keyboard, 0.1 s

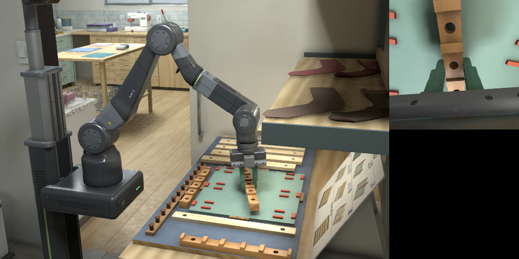R 166 626 1358, 6 100 0, 100 -6 0, 27. Base. Camera 685, -1 30 95, 100 2 0

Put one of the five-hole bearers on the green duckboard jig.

> d6 w18 q8 l1 x27
